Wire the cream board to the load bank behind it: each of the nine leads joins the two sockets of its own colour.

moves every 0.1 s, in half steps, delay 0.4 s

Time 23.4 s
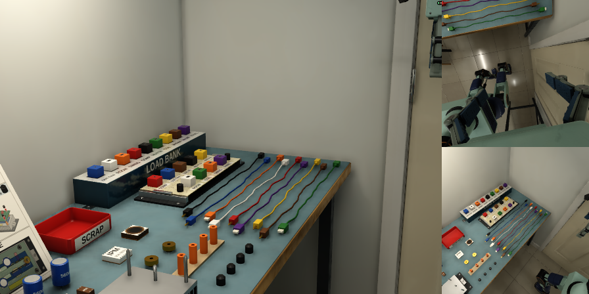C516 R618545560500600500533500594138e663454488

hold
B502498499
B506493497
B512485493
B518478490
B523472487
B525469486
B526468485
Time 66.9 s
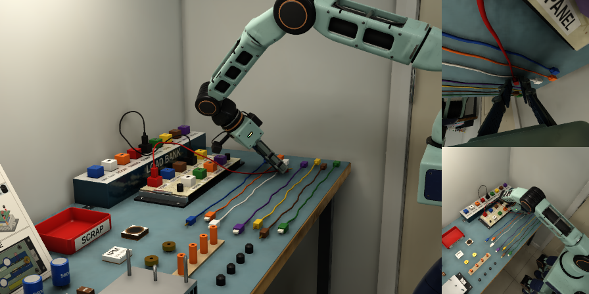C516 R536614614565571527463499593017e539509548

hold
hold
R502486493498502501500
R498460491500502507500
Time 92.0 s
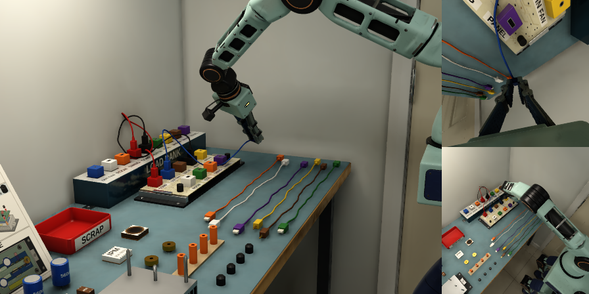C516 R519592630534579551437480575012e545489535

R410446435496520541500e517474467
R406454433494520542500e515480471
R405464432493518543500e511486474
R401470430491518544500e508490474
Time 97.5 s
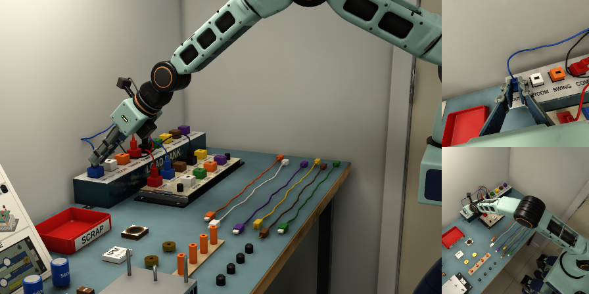C516 R426592564435571528542502591012e539494517

hold
hold
R498502501500500500500
hold
hold
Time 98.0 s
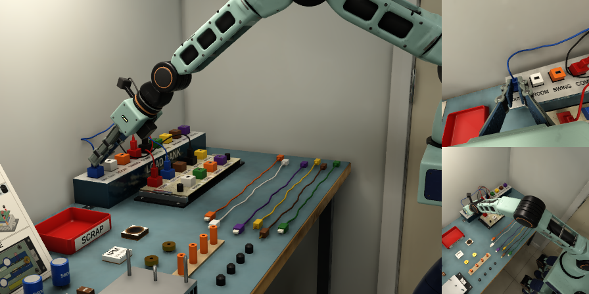C516 R426592564435570528542503591012e539494518

hold
R500500500
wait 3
R500500500500500500513
hold
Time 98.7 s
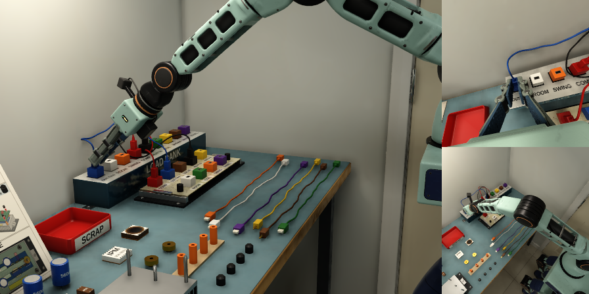C516 R426592565435570528542503591012e539494518

hold
hold
hold
R506488498501500502500
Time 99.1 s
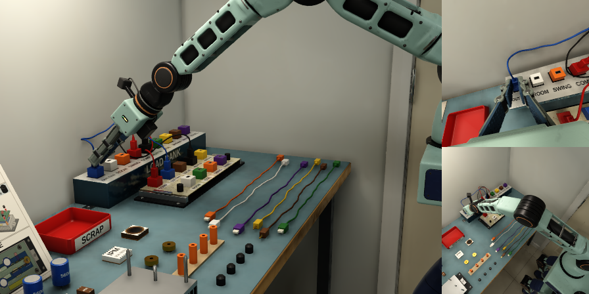C516 R426592565435570528542503591026e540494518

R514468495
R527440492508496494500
R542416493517490482500
R563420510524484472500
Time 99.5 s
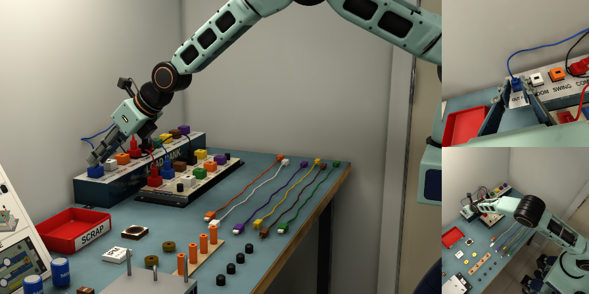C516 R427591564434570528542502591026e540493517

R583446539529480465500
R596474563531476458500
R601494569530476457500
R606506572529474455500
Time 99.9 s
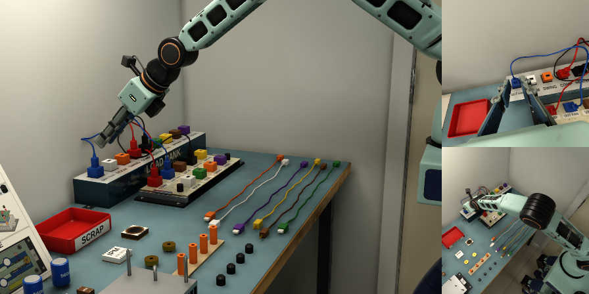C516 R436576564440574532535488593026e548482510

R605512571527474456500
R606514572526474455500
R605516571525474453500
R603520572521474451500
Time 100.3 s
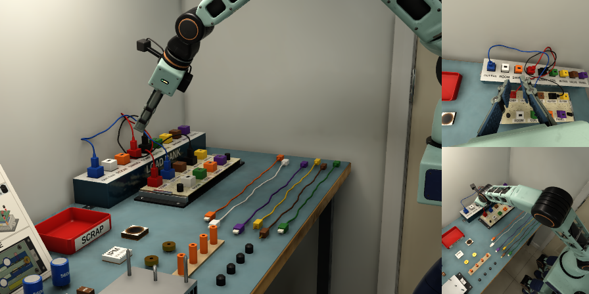C516 R460573579459582540505458591026e555474512

R601520569519474453500
R602524570518474451500e494506512
R601526569515474451500e489510511
R600532567513474452500
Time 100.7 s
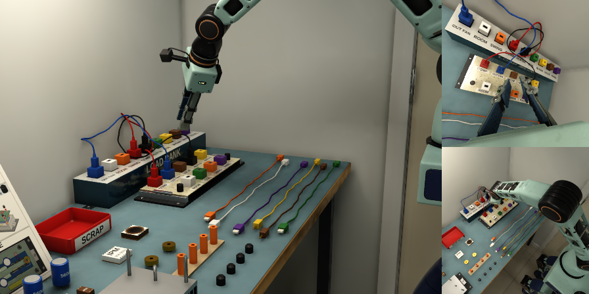C516 R480576593477585547475448582026e557471516

R601538569512474450500
R598546569509474450500
R590552565507476450500
R586562560507476450500
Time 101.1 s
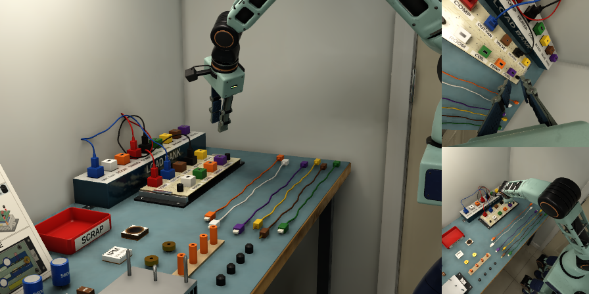C516 R505583610500583555437457565026e556473520

R577572554505478451500
R557570542502482460500
R542564531502488473500
R523544517500494487500
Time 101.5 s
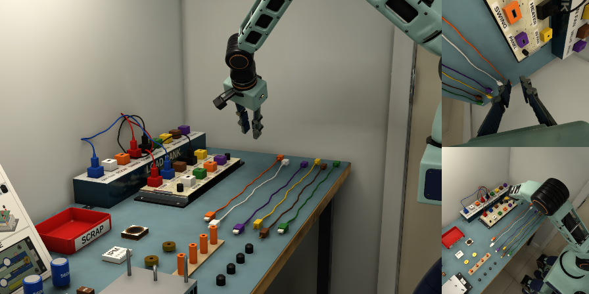C516 R523594622518578560416479551026e548481526

R512526509501498494500
R502512503
R500506500500500500500
hold
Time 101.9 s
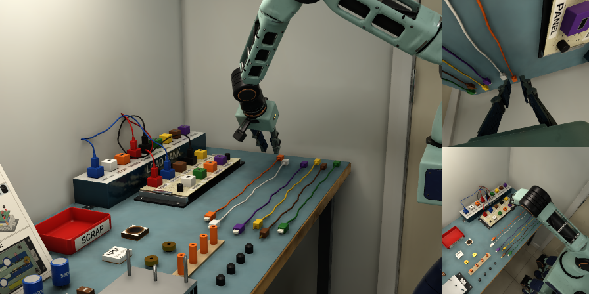C516 R533607630528572563409499542026e541494530

hold
hold
R503500508
R509502518
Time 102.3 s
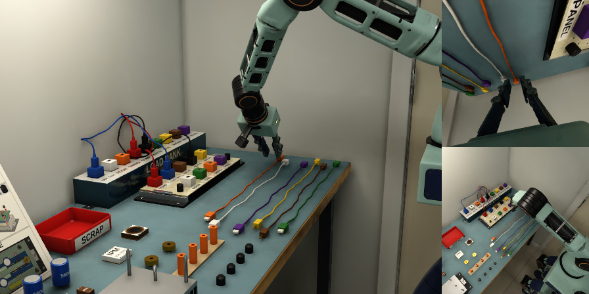C516 R533609630529572564409499542026e540495530

R514506532502500499500
R518510539
R519516541502500499500
R518522537
R511524524
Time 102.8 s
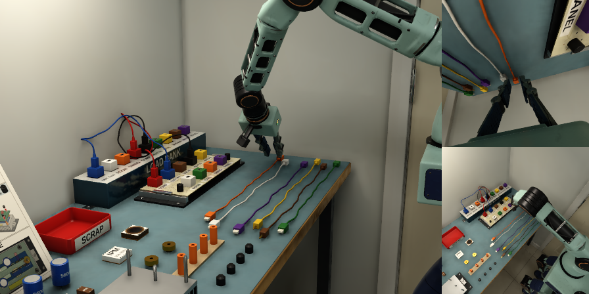C516 R535609634529571564409499542026e540496533

R507522515
R502512506
hold
R499504498500500500474
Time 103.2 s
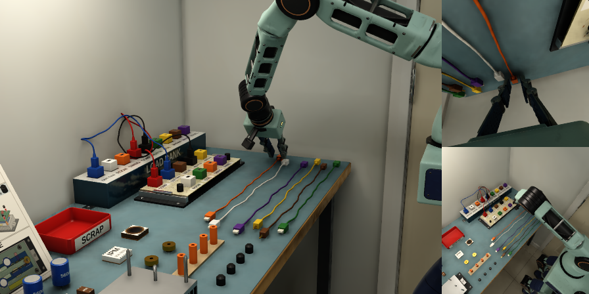C516 R539614641530571564409499542026e539501539

hold
hold
R496504501
hold
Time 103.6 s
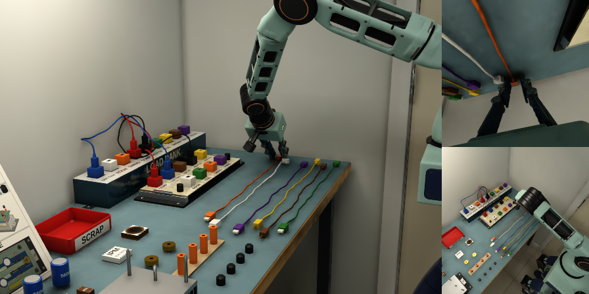C516 R539615642530570564409500542025e539502539

hold
hold
hold
R497484492499502506500
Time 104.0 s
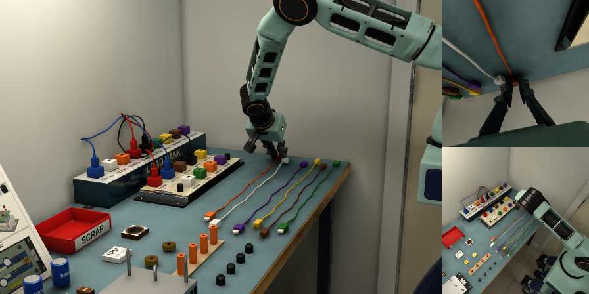C516 R540615642530570564409500542016e539503539

R495460484500504513500
R499430473500510523500
R499410466498516534500
R498396461497520542500e572388470
R497390460497524548500
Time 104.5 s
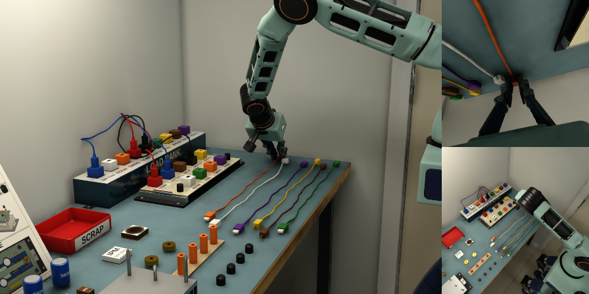C516 R539611641527572564410496544016e540498537

R494390459494526548500
R491390459491526547500
R486392458491526547500
R478394459488526547500
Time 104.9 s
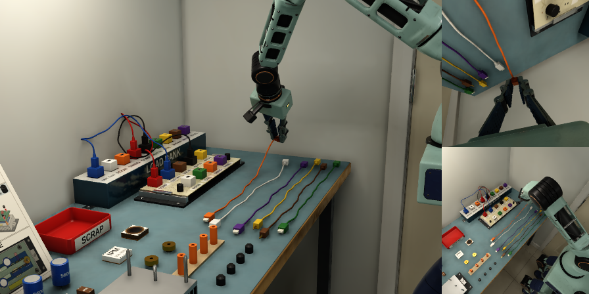C516 R538592633515578561420473554016e555475531

R467402460487526545500
R452412461484528545500
R426448469483526543500
R403486479481526545500
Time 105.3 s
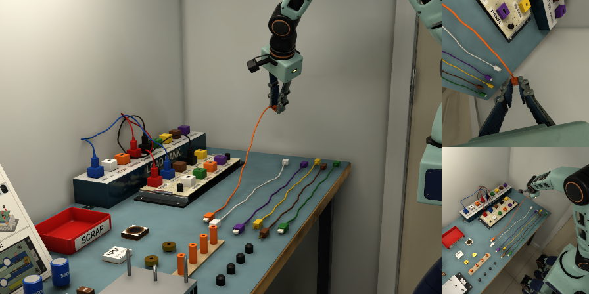C516 R535566623494584554450450571016e580456526

R397522481480526546500
R399542474480526546500
R410558465478526544500
R424568460476524541500
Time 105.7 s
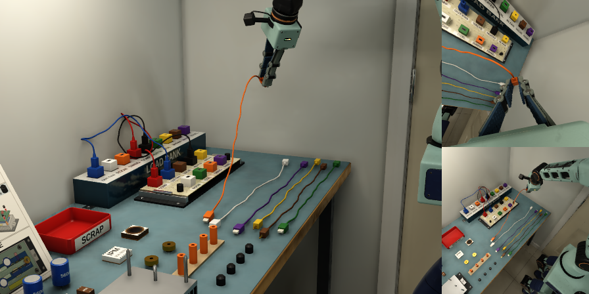C516 R520554616476585547483449584016e589453526

R450568468478518534500
R473564478482514529500
R482560483483512523500
R486562488483512523500
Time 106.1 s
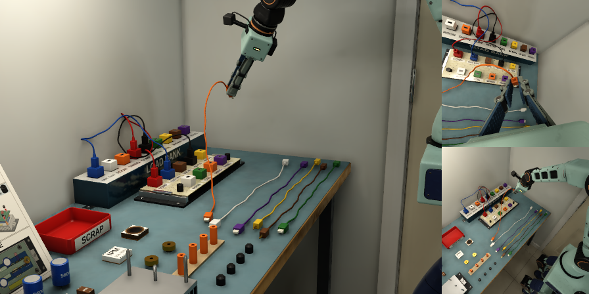C516 R502563610459582541512461591016e581457532

R488568491483512523500
R492572493481512525500
R492570493481512522500
R495564496486508518500
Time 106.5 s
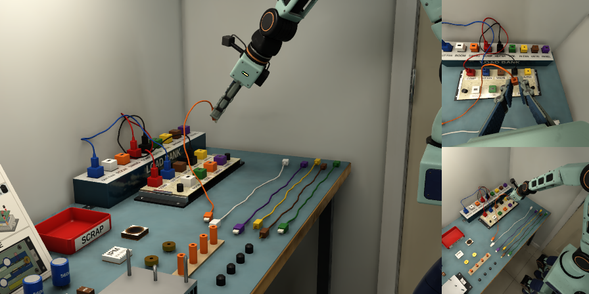C516 R495577605447577535529478593016e584461549

R498552497493504510500
R502534499
R502520499498500501500
hold
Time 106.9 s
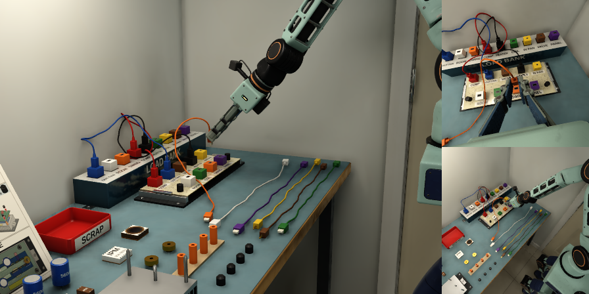C516 R494592604438572531541495591016e590474573

hold
hold
hold
hold
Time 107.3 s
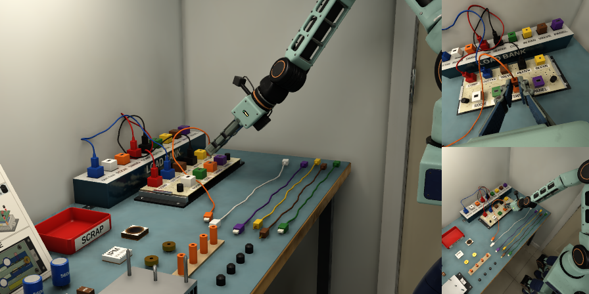C516 R494599604436571530542499591016e590479578

R500502500
R500508500
R500512500
R500512500497500500500
R502510499
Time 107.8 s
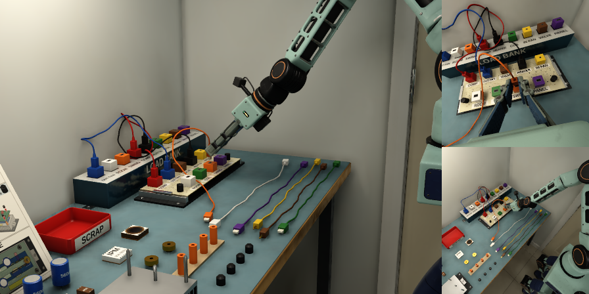C516 R494599604436571530542499591016e590479578

R502508499
R500512500
R502514499500500497500
R503518500499500496500
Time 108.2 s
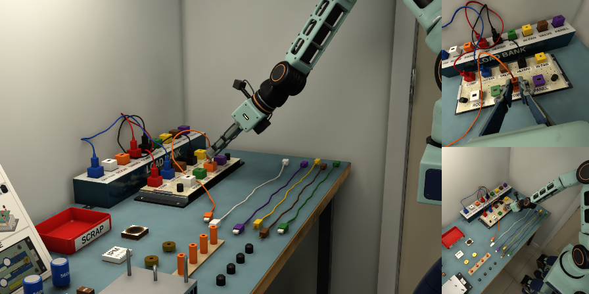C516 R494601604436571529542500591016e590480579

R503520500
R504524499496500495500
R504528499
R506526498497502492500
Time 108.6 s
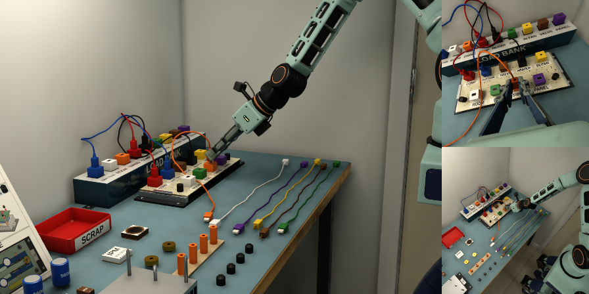C516 R494602604436571530542499591016e589481580

R500502500498500497500
hold
hold
hold
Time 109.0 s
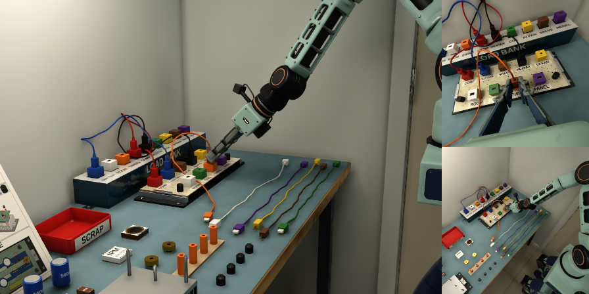C516 R494603604436571530542499591016e589482580

hold
hold
R500498500500500497500
R500496500
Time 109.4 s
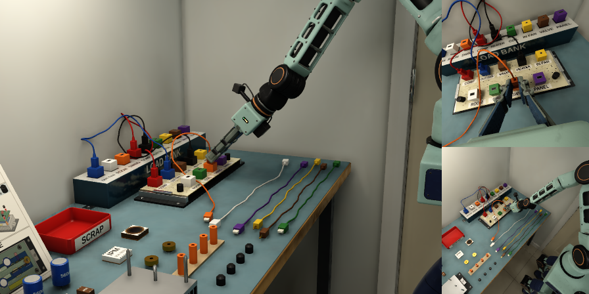C516 R494603604437572529542500591016e589482580

R500496500500500500500
hold
hold
R500496500500500500510
hold
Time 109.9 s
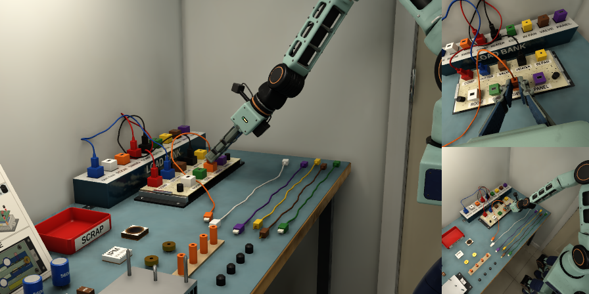C516 R494603604438573529542499591016e588481579

hold
hold
R502498499
R511484494
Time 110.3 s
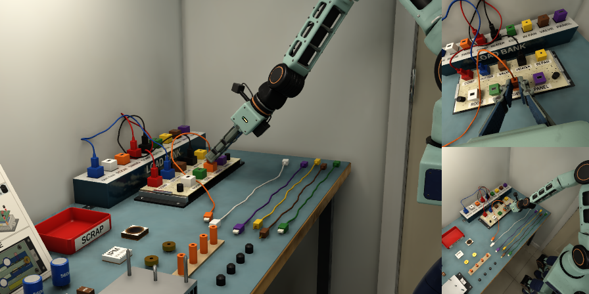C516 R493603604438573529542500591022e588480579

R521466489498502501500
R526448485486506498500
R528438484472512496500
R521432481461516495500
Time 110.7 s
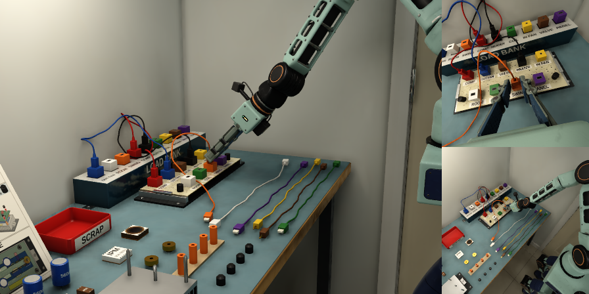C516 R494601603438573529542500591026e589479578

R511436479452518494500
R501444469450520491500
R494454456451522489500
R490472445453524488500
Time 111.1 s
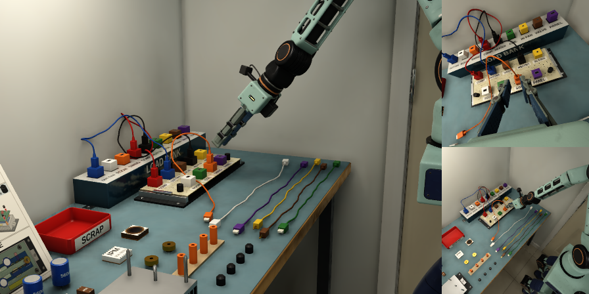C516 R500588600441578520549515586026e596467568

R489488440453524485500
R489502440455522484500
R489510440455524481500
R489516440457524480500
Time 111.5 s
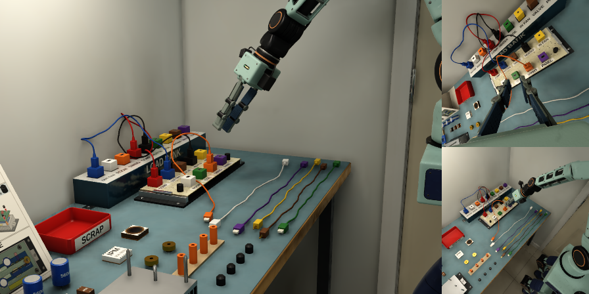C516 R500578591449586499564539566026e592461555

R488520439457524480500
R488526441459524479500
R489532446459524476500
R491538449459524473500
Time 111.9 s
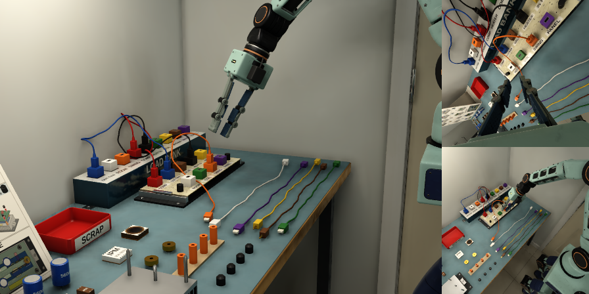C516 R497580576460588475581547534026e584464555

R492544453459522473500
R494550456461522472500
R494554462462522471500
R494554466467520470500
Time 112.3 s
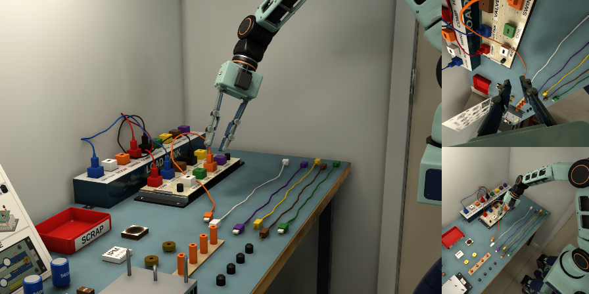C516 R495587565468585457592538508026e575471559

R495554471470518470500
R496550475475514477500
R498542481483510485500
R499528486491506492500
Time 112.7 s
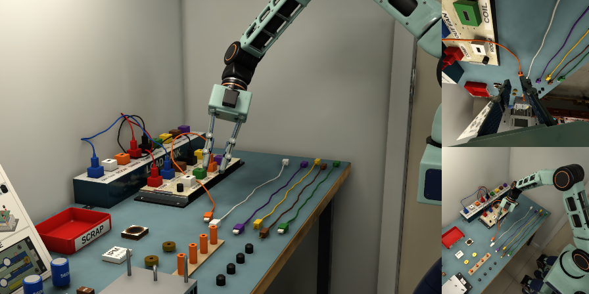C516 R494598557478576439598516485026e564485566

R498516491498502497500
R499508498
hold
hold
